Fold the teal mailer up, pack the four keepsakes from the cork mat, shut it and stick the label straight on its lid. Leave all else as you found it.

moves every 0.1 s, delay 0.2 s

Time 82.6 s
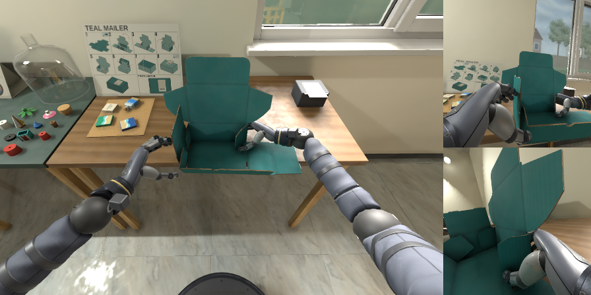C549 R516625370416550479456461581057t521512625i520584625m504583625r487577622l473580610e590612286 L466606334571551549517555418079t515500624i522404625m504407625r487406621l473407608e382607233 E500549

L500500500i500502501
Li500502501
R500502500501500500500 L503501500502496499500t500498500i500503500m500501500r500501500l500499500
R499502500503500500500 L509504501507489496500i500503500
R499502500504500500500 L512504501509486496500t500491500i500507500m500508500r500509500l500505501
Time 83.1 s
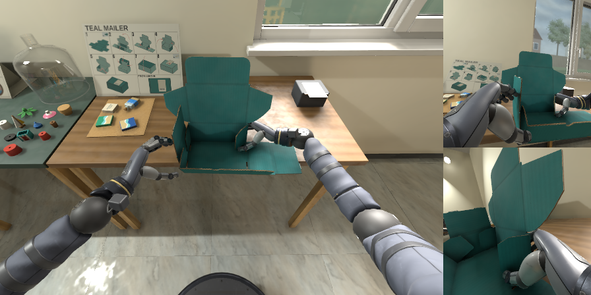C549 R516625370416550479456461581058t521511625i520584625m504583625r487577622l473580610e590612286 L467607334570550551519555419078t515500624i521407626m504407625r487406621l473407608e384609231 E500549

R500502499504500500500 L511502502509489499500t500498500i500501500m500501500r500507500
R500502499504500500500 L507500503508495502500t500495500i500503500m500501500r500506500l500505501
R499502499505500500500 L504499504508499505500i500502500m500499500
R499502499504500500500 L504498504508502506500t501495500i500504500m500502500r500503500l500503500
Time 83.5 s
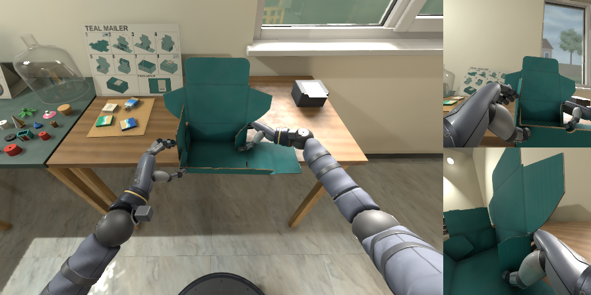C549 R515625370416551482457456579058t522511625i520584625m504583625r487577622l473580610e590613286 L471607336562540567531566432069t515494624i521411625m504410625r487414621l473412609e406625222 E500549

R499502499503500500500 L504497504508503506500
L504498505506503507500t500496500i500503500m500503500r500503500l500503500
R499502499502500500500 L504497506504504508500t500496500i500503500m500503500r500503500l500502500
L506497508500507511500t500497500i501502500m500502500r500502500e461481534
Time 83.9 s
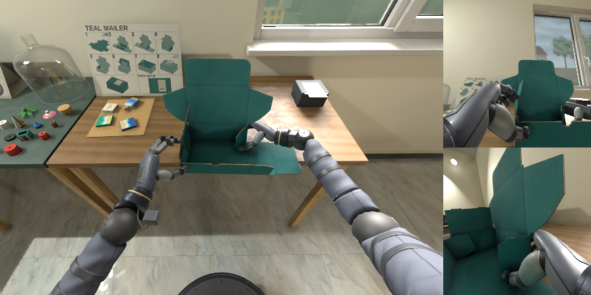C549 R515625370416551483457454578058t522511625i520584625m504583625r487577622l473580610e590613285 L472606338561540569521576438062t515491624i520415625m504413625r487417621l473416609e407626223 E500549

L507497509496510514500t500500501i501499500m501500500r500498500l500500501e442463552
R498503500 L507497510492512516500t500504500i501497500m500498500r500494500l500495500e439449562
L507498510490512517500t500504500i501497500r500493500l500493500
L505499509491510514500i501498500
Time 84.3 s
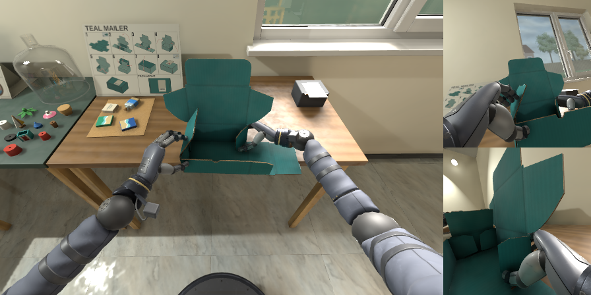C549 R516625370415551483457454577058t522511625i520584625m504583625r487577622l473580610e590613285 L475605341560557556495573431066t515494624i521413625m504413625r487414622l473413609e387612243 E500549

L502500506495506509500e486474525
L501501502498503504500
L501501501499501501500
L501500501
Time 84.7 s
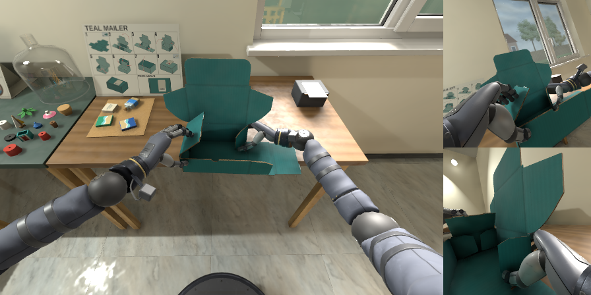C549 R515625370415551483457454577058t522511625i520584625m504583625r487577622l473580610e589613285 L476605342557567548482567428069t516496624i521411625m504412625r487411621l473409609e378599256 E500549

Li500501501
hold
L502501503497503504500t499498500
L505502507490507512500e494474531
L507504509485509519500e498468543
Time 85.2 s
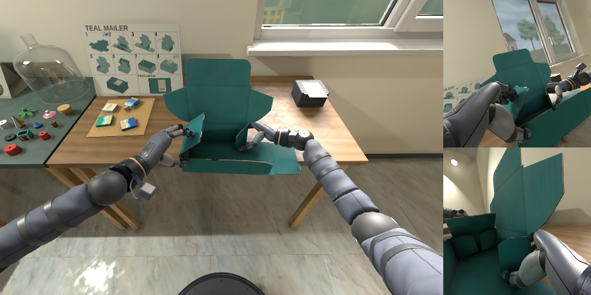C549 R516625370415551483457454577058t522511625i520584625m504583625r487577622l473580610e589613285 L476605343556569545480565427069t515496624i521411626m504412625r487411621l473409609e378597258 E500549

L508505509483509521500e505469547
L508506508482508522500t499497500
R499503499501499499500 L507508506482506524500
L506508503485505523500
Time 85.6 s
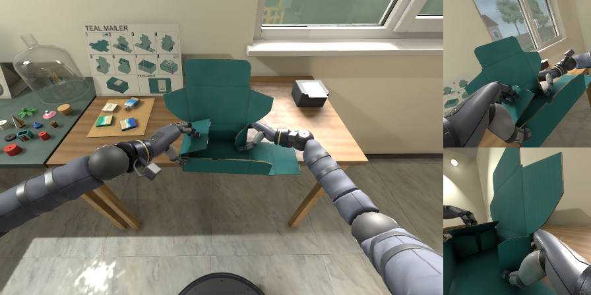C549 R515625370415551484457453577057t521511625i520584625m504583625r487577622l473580610e589613285 L479608345537591520455537418069t516496624i521412626m504412625r487411621l473409609e379584277 E500549

L503507498489507520500i500500499
L499507494493512516500
L494506490497518511500
L491505489499522507500t500502500i500499500m500499500l500499500
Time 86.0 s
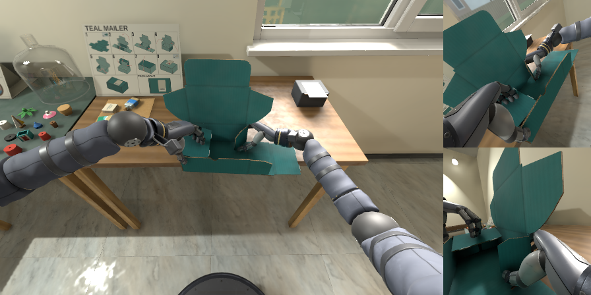C549 R515625370416551483457454577057t522512625i520584625m504583625r487577622l473580610e589613285 L479611344511599503442509419066t515494624i521412625m504412625r487409621l473409609e387579291 E500549

L490504493499525504500
L491504499499525503500t501501500m500501500r501505501l500501500
L493504504499523503500l500501500
L496504508499521502500t500495500i500506500m500505500r500506500l500504500
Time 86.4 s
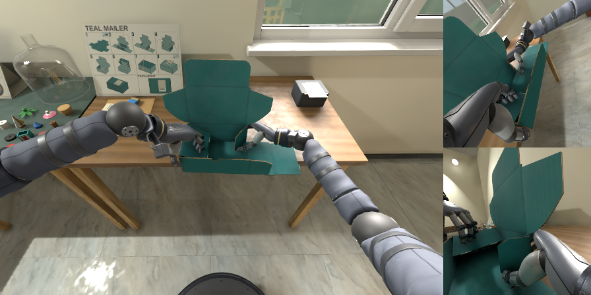C549 R515625370416551483456454577057t522512625i520584625m504583625r487577622l473580610e589613285 L475612341502600500417502444069t514495624i521411625m504410625r487409621l473409609e385576290 E500549

L499504509499519502500t500494500m500505500l499502500
L501504510499517502500i500506500m500505500r499505500l499500499
L501505510499515502500t500499500i500501500m500500501r500501500l499501499
L501504508500513502500t500498500i500501500r500501500l499500498
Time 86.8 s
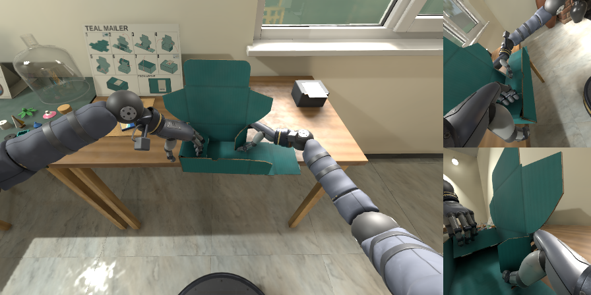C549 R515625370416551483456454577057t522512625i520584625m504583625r487577622l473580610e589613285 L474613344498600500404498471060t515490624i521416625m504414625r487415621l473417611e389576294 E500549

L501503505500508502500m500499500r500501500
Lr500501500
hold
L500501500500500500500
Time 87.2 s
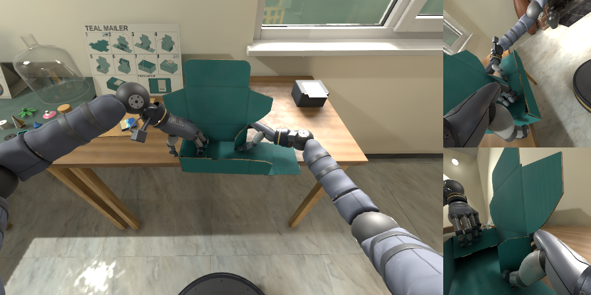C549 R515625370416551483456454577057t522512625i520584625m504583625r487577622l473580610e589613285 L475614346496600500401496487057t515488624i521418625m504414625r487417622l473418609e392576297 E500549

hold
Lt500501500m500504500l500498500
L500502503t500500501i500501500m500500501r500504500l500502500
L500506509500499500500t500492500i500504500m500502500
L500509514
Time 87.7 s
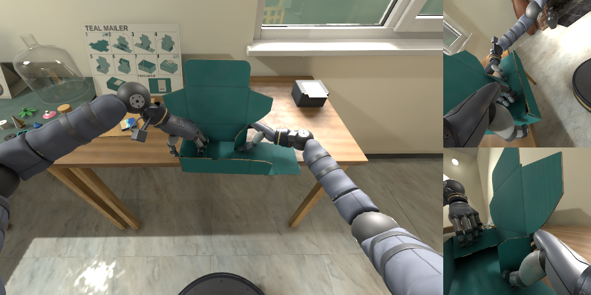C549 R515625370416551483456454577057t522512625i520584625m504583625r487577622l473580610e589613285 L475615346496600500401496487057t515488624i521418625m504414625r487418622l472417609e392576297 E500549

L500510515500501500500i500504500m500502500r500501500l500501500
L500510513500504500500t500496499i500503500m500503500r500501500l500502500
L499509509500508500500t500496499i500505500m500504500l500504500
L498509506500510499500t500495499
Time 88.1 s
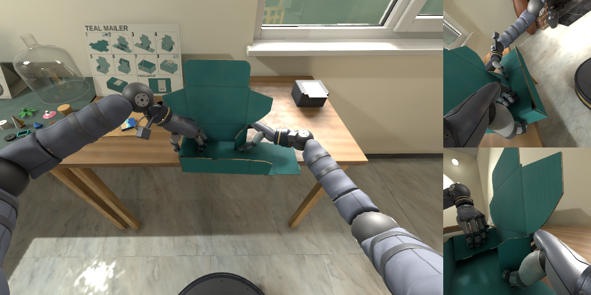C549 R515625370416551483456454577057t522512625i520584625m504583625r487577622l473580610e589613285 L475619352497600500400497491046t515480624i521422625m504417625r488419622l472420609e395578299 E500549

L498509504500510498500m500503500r500501500l500503500
L498509503500508499500t500496500i499503500l500503500
L498509502500504499500t500495500i500504500m500503500
L498507501i500505500r500501500l500502500
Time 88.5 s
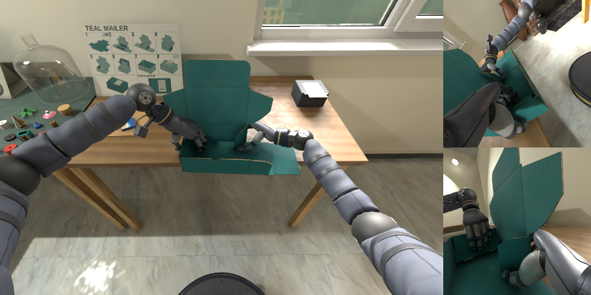C549 R515625370416551483456454577057t522512625i520584625m504583625r487577622l473580610e589613285 L474622354499600500400499504039t515477624i521425625m504421625r488420622l472424609e398580300 E500549

L497505500500500499500t500494499i500505499m500503499l500502500
L497503500t500493499i500506499m500503500r500501500l500503500
L497501500t500492499i500506499m500504500r500501500
L497500500t501493498i500506499r500502500l500502500e497496500
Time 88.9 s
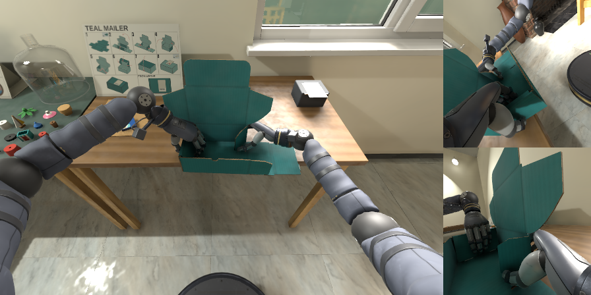C549 R515625370416551483456454577057t522512625i520584625m504583625r487577622l473580610e589613285 L473624354500600500400500505030t515472623i521429625m504424625r488421622l472427609e398581300 E500549

L497500500t501492498i500507499m500504499l500502500
L497499501t501492498i500509499r500502500l500503500
L496499501t500492498i500510498m500503499r500502500
L496499501t500491498i499512498m500503500r500502500
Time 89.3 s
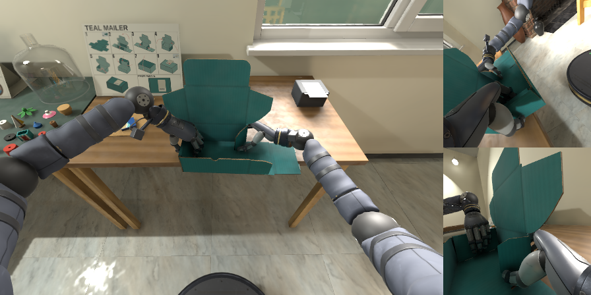C549 R515625370416551483456454577057t522512625i520584625m504583625r487577622l473580610e589613285 L472623354500600500400500505026t516469623i521429625m504428624r488423622l472430609e397580299 E500549

L496499500t501490497i499512497m500504500r500502500l501501500
R501502500 L497499500t501489497i499513497r500503500
Lt501487496i500515496m500505499l500502500
Lt502486496r500503499
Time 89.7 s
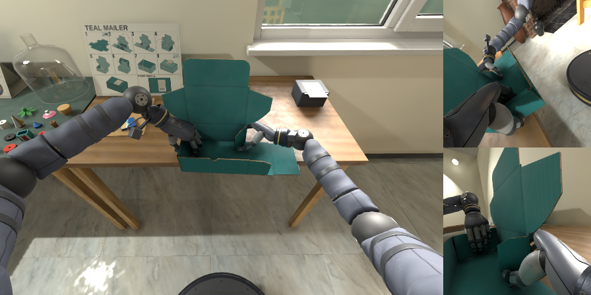C549 R515625370416551483456454577056t522512625i520584625m504583625r487577622l473580610e589613285 L471623354500600500400500504023t515468623i521430625m504429625r488426622l473432609e396580299 E500549

Lt502485496i499516496m500505499r500503499
Lt502483495i499517496m500506499l500501500
Lt502482494i499518495m500506498r500502500
Lt502481493i500519495m500507498l500502500
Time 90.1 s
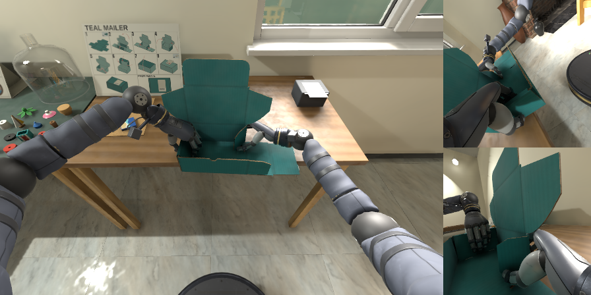C549 R515625370416551483456453577056t522512625i520584625m504583625r487577622l473580610e589613285 L471623354500600500400500504022t515467623i521431626m504430625r488429621l472433609e396580299 E500549

L499499500t502479492i499519494r500502500
Lt502478492i499519494m500507498r500502500
L500498500t502482493i499516495
Lt502484494i500514496m500503499r500501500
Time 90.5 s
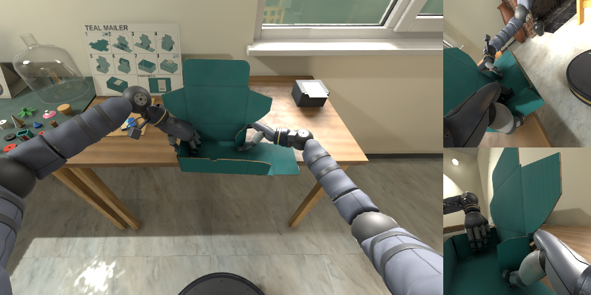C549 R515625370416551483456453577057t522512625i520584625m504583625r487577622l473580610e589613285 L471623354500600500400500504014t515464623i521436625m504434624r488431621l472435609e396580299 E500549

L501498500i500513496m500503499r500501500l501502500
Lt502482493i499514495m500503499r500502500
Lt502483494
R501503500 L501499501t502485495i499513496l500501500
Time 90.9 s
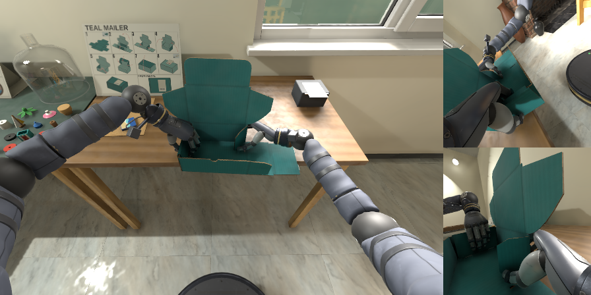C549 R515624370416551483456453577057t522512625i520584625m504583625r487577622l473580610e590613285 L471622354500600500400500504012t515463622i521437625m504436623r488433621l473437609e396579299 E500549

Lt502482493i500514495m500503499r500502500
Lt503479491i500516494m500504499
Lt503476489i500517493r500502500
Li499516494m500504499r500502500
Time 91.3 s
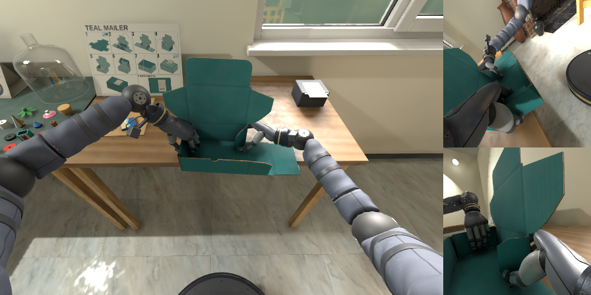C549 R515624370416551483456453577057t522512625i520584625m504583625r487577622l473580610e590613285 L470622354500600500400500504009t515462622i521439624m504437623r488435621l473437609e396579299 E500549

L502499500i499515494m500503499r500502500l500501500
L502498500m500503499r500502500l500502500
Lt502478490i499516494m500504499r500502500
Lr500502500
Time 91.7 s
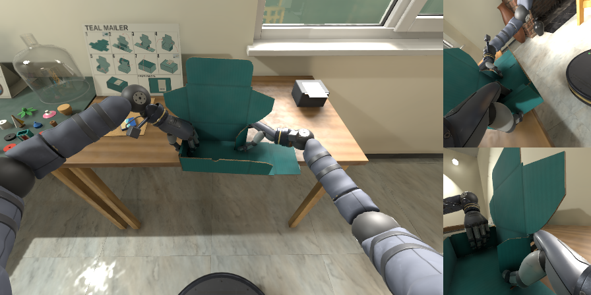C549 R515624370416551483456454577057t521512625i520583625m504583625r487577622l473580610e590613285 L470622354500600500400500504004t516460622i521441624m504440623r488437621l472438609e396579299 E500549

L501498500r500502500l500501500
Lt503477490i500517494m501504499r500502500
L501499501
Lm500505498r500503499l500502500
Lt502476489i498518493m500506498
Lt501481492i498514494m500505498r500502500
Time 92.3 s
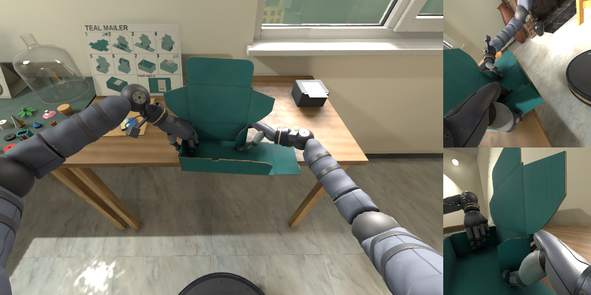C549 R515624370416551483456454577057t521512625i520583625m504583625r487577622l473580610e590613285 L470622354500600500400500504004t516460622i522442625m505440623r488440621l472440609e396579299 E500549

Lt500493498i500505499m500501500r501500500l501500500
Lt501500500i502499500m500499500r500498500l500498500
Lt501501500i501497500m500497500r500497500l500497500
Lt500502500i501496500m501496500r500496500l500495500
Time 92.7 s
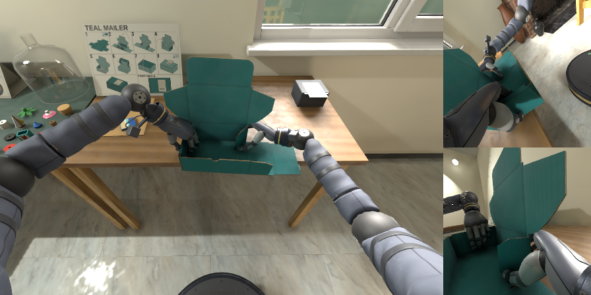C549 R515624370416551483456454577057t521512625i520583625m504583625r487577622l473580610e590613285 L471622354500600500400500505007t516462623i521441625m504440624r488439621l472439609e396579299 E500549

Lt500503499i500496500m501495500r500495500l500495500
Lt500509500i500495500m500495501r500496500l500493500
Lt499510501i500496500m499497501r500497501
Lt499507501i500497500
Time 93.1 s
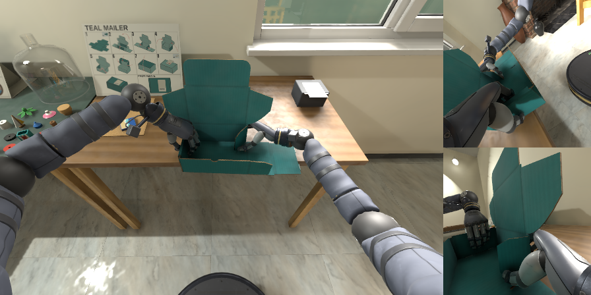C549 R515625370416551483456454577057t521512625i520583625m504583625r487577622l473580610e589613285 L471621354500600500400500505016t516466623i522436625m505435624r488434621l472434609e396579299 E500549

Lm500499501r500499500
L500500500
L500498500
L500494500
L501484501
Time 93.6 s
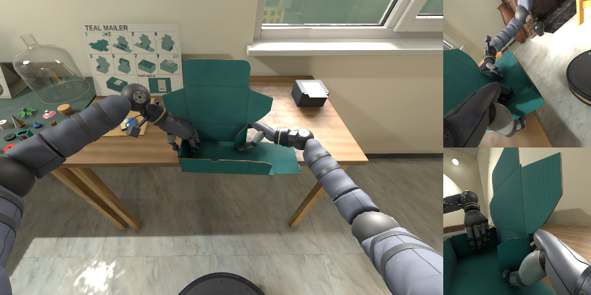C549 R515625370416551483456454577057t521512625i520583625m504583625r487577622l473580610e589613285 L471621354500600500400500505025t515473624i522433625m504433625r488433621l472431609e396579299 E500549

L502473502
L501466502
L500466502
L496475502
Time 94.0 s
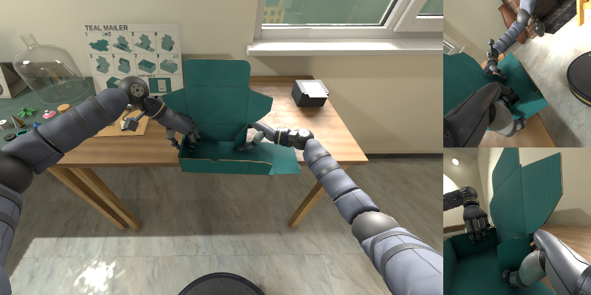C549 R515625370416551483456454577057t521512625i520583625m504583625r487577622l473580610e589613285 L471611355500600500400500505025t515473624i522433625m504433625r488433621l472431609e396575301 E500549

L492487502
L490497502
L491504502
L494509502
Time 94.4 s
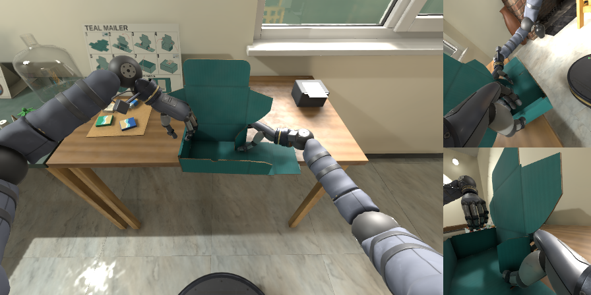C549 R515625370416551483456454577057t521512625i520583625m504583625r487577622l473580610e590613285 L468604355500600500400500505025t515473624i522433625m504433625r488433621l472431609e395572301 E500549

L497512501
L499513500e499503498
L498515500i499499500e499503498
L498515500e499503498
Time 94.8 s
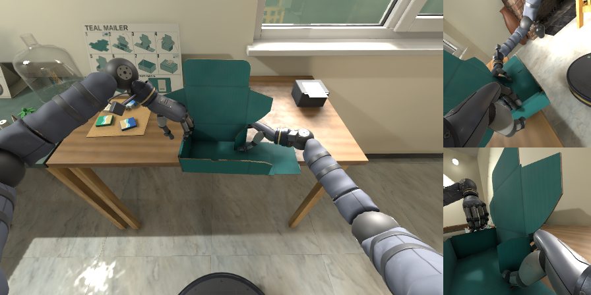C549 R515625370416551483456453577057t521512625i520584625m504583625r487577622l473580610e589613286 L467606356501600501400501505025t515473624i522434625m504433624r488433621l472431609e395573300 E500549

Lm499498503
hold
hold
L497502500m500496504
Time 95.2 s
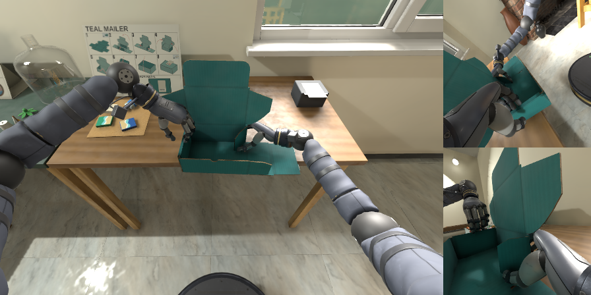C549 R515625370416551483456453577056t521512625i520584625m504583625r487577622l473580610e589613286 L468608356502600502400502505024t515473624i521432625m504435622r488433621l472431609e394574300 E500549

R500502501 L501494499m500495505
R502499501 L514490498500500501500m500495504
R505495501 L528489499503500500500m500499501
R515491501 L540498501504500500500m500502498
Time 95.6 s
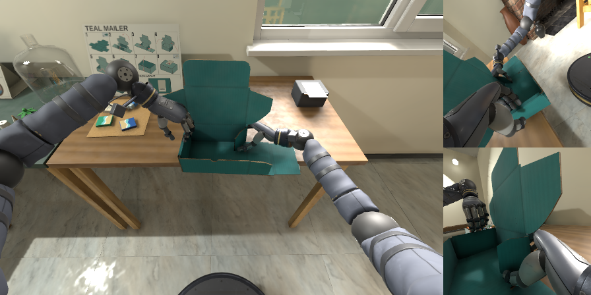C549 R515625369416551483456454577057t521511625i520583625m504583625r487577622l473580610e590613285 L469606355500600501400500505026t515473624i521432625m504431626r488433621l472431609e396572301 E500549

R526489501t497502500i500497500m500498500l500499500 L547509503505500500500
R537492499t500514499i500492500m500495500 L543522505505500500500
R544496494t501526496i500486499m500492499r500499500 L534531505505500500500e520511508
R544501485499501499500t502534492i500481497m500489498r500497500l500498500 L523538504505500500500
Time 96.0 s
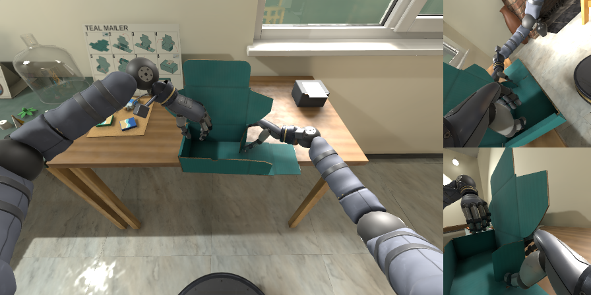C549 R523621370416552483456453577056t515511625i521581625m504582625r487577622l473579610e595611284 L486607356500600507400500505026t515473624i521432625m504433625r488433621l472431609e405575307 E500549

R541504477498504498500t502529491i500481496m500487498r500496500l500497500e532497470 L513539504504500499500
R533505467494509495500t499487503i500504501m500498501e541494457 L505534502503500499500
R524502460490514492500e548486448 L501525501
R516499454487518490500t498477506e553470446 L500515500
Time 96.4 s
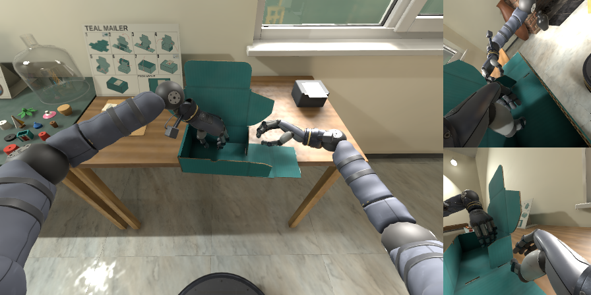C549 R542622362417553486459456580004t517546617i521560622m504569623r487574622l473577610e609609271 L495623358501599512400500505026t515473624i521432625m504433625r488433621l472431609e410582307 E500549

R510497453486519488500e554449454 L500508500501500500500
R503497460488516490500e544440472
R498497470491513493500e529448485 Lt501495499i501500500m500501500
R497498475492511494500e517465488 Lt501491499i500502500m500502500
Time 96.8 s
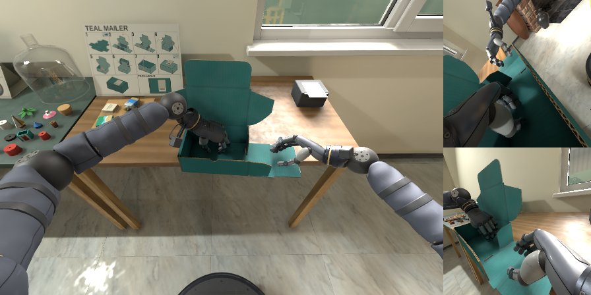C549 R549622342425566497479480596037t515521624i521572625m504573625r487573622l473576610e630590253 L495627359501599515400501505025t515474624i520434624m504433625r488433621l472431609e410583307 E500549

R496498473492511495500e509482485 L498508500t501489498i500503500
R492499470491511494500e503500481 Lt501491498i500504500m500502499
R489500468491512493500e498510482 Lt500497499i500502500
R484500475493511494500 Lt499510502i501496501m500498500
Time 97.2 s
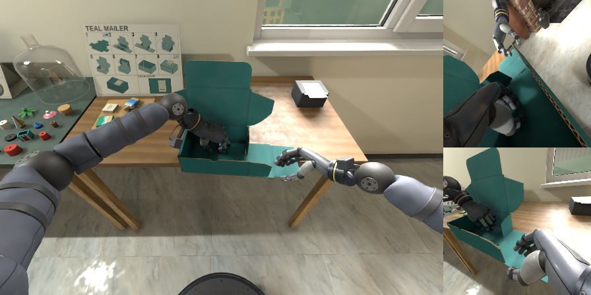C549 R547621329431573501494493600037t515521624i521573625m504573625r487573622l473576610e635581246 L496627359502599514400501505013t516464622i520436624m504435625r488433621l472431609e410583307 E500549

R478501486496507497500 Lm500497501
R479502503498503499500 Li501495502
R486502518
R492501527499500501500 Lt500505501i501495502
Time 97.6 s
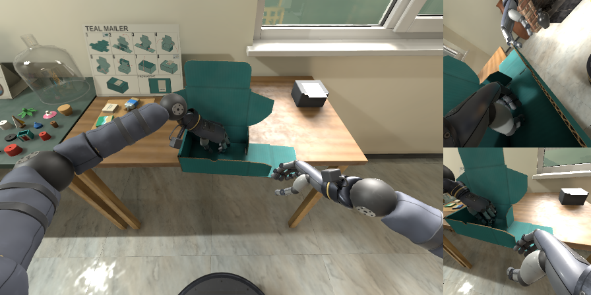C549 R539622323435576504505499600037t515521624i521573625m504573625r487573622l473576610e630592245 L496627359502599515400501505021t515470623i521435624m504433625r488433621l472431609e410583307 E500549

R494499529500500503500 Lt500504501
R490497526500500505500i501501500 Lt501504501
R483494522500500506500 Li501494502
R477493515500500505500i501502501
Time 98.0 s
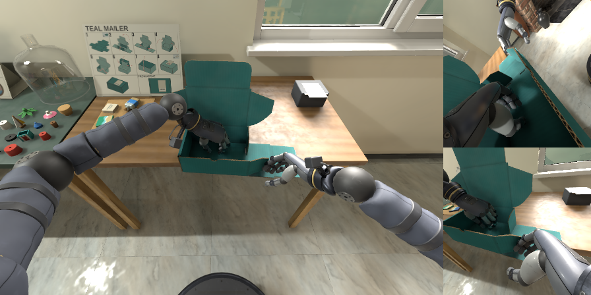C549 R536621333433574504505500600037t515521624i520571625m504573625r487573622l473576610e624600253 L495627359502599515400501505024t515473624i521435625m504432625r488433621l472431609e410583307 E500549

R473491508501500503500t500501500m500499500r500498500l500501500 Li500493502
R472493502501500502500t500504499i500499500l500497500
R474495498500500501500t501513498i500494499m500497500r500495500l500493500 Li500492501
R479498497t502521495i500489498m500495499r500495500
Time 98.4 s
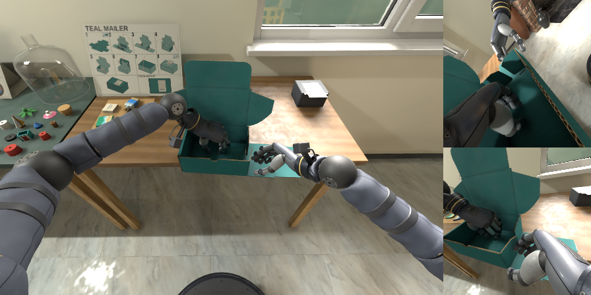C549 R526618338429570504505500600037t515521624i521573626m504573625r487572622l473576610e616608260 L495627359502599515400501505026t515474625i521435625m504432625r488433621l472431609e410583307 E500549

R484500498t502525493i500486497m500493498
R489500499t501513496i500492498m500496499
R494500501t502512496i500492498m500494499r500496500l500496500 Li501492502
R496500502t503510497i500493498m500495499r500495500l500495500
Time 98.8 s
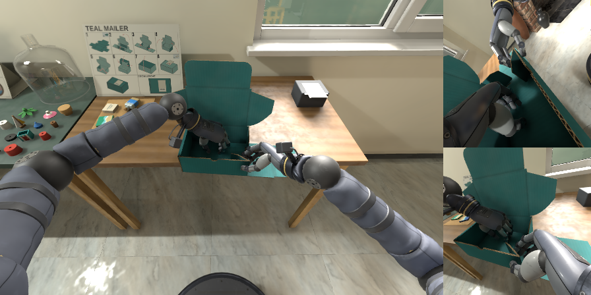C549 R517617336428570503505500600011t515539621i521563624m504567624r487567622l472569610e610612263 L495627359502599515400501505026t515474624i521434625m504432625r488433621l472431609e410583307 E500549

Rt503511496i500493498m500495499
R497500503t503513495i500493498m500496499r500496500l500496500
R496501503t503514495i499492498m500497500 Li501491502
R496501503t504515494i499491498m500497500r500498500l500497500 Lt501501500
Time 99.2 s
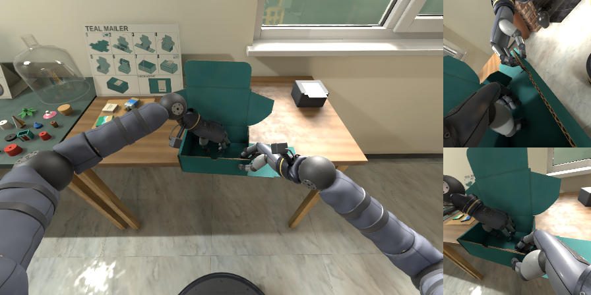C549 R516617336428570504505500600004t515541620i521559623m504561623r487562622l472565610e609613264 L495627359502599515400501505026t515474625i521434625m504432625r488433621l472431609e410583307 E500549

R496501503t504517493i500490497m500497500r500498500 Li501490502
Rt505519492i500489496m500496499r500497500l500497500 Li501489502
Rt505521491i500488496
Rt505522490i499487496m500496499 Lt501499500i501488502
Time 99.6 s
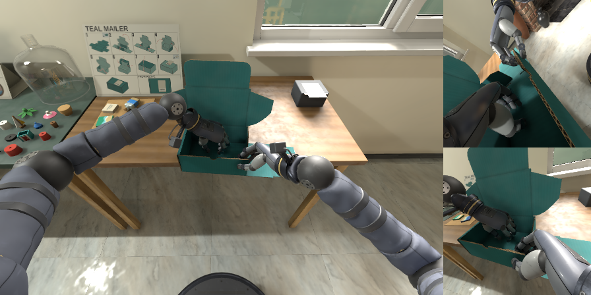C549 R515617336428570504505500600002t514541621i521559624m504558623r487559622l472561610e608613264 L495627360501599515400501505026t515475625i521435625m504432625r488433621l472431609e409583307 E500549

Rt505523489i500486495r500498500l500498500 Li501487502
Rt505522490m500495498
Rt502511496i500494498m500498499r500499500l500499500 Lt501498500i501486502
Rt500500499i499500500m500501500r500501500l500501500
R498501502500500500500t500499500i499502500m500502500r500503500l500503500 Li501486502
R499502501500501500500i500501500m500501500r500502500 Li501486502
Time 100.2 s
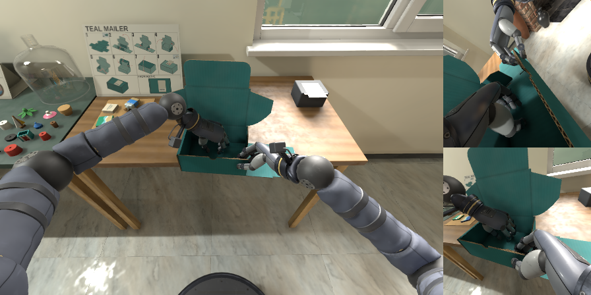C549 R515617337428570504505500600002t514541622i521558624m504557623r487556622l472558610e608613264 L495627360501599515400501505026t515475625i521435625m504432625r488433621l472431609e409583307 E500549

R506502500500502500500m500501500r500502500 Li501486502
R513501499500503500500
R522501498t500500499i500501500m500502500r500502500l500502500 L501508499i501486502
R530502495500502501500t500501499i500500499m500501500r500501500l500501500 L501506499t502500500
